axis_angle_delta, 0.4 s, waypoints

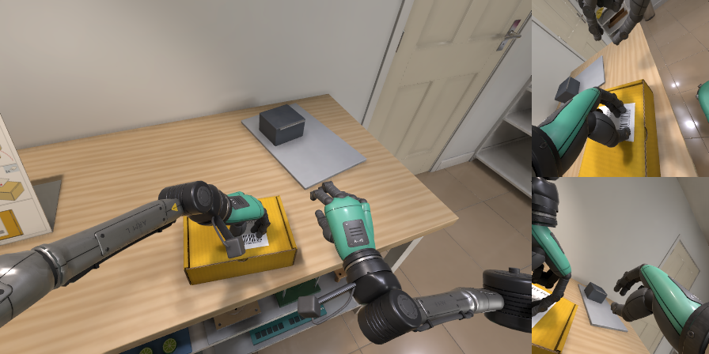R 441 22 193, 80 -8 -59, 59 -5 80, 20, tips 15 29 125, 24 64 125, 6 64 125, -10 41 65, -21 39 60. L 473 157 93, 1 -1 -100, -39 92 -1, 27, tips 15 -25 124, 24 -68 125, 6 -67 125, -10 -40 66, -22 -39 60. Base. Camera 157 232 614, 66 -22 -72, -29 -96 3

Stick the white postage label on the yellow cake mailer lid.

right position: 0.0 0.0 0.0; gripper: 2.0; thumb: 0.0 0.0 0.0; index: 0.0 0.0 0.0; middle: 0.0 0.0 0.0; ring: 0.0 0.1 0.0; little: 0.1 0.0 0.0
left position: -0.1 0.1 -0.9; rotation: 0.63 0.76 -0.13 0.2; gripper: 2.8; thumb: 0.1 0.0 0.0; index: -0.1 0.0 0.0; middle: 0.0 -0.2 0.0; ring: 0.0 0.0 0.0; little: 0.0 0.0 0.0
base: 0.0 0.0 0.0
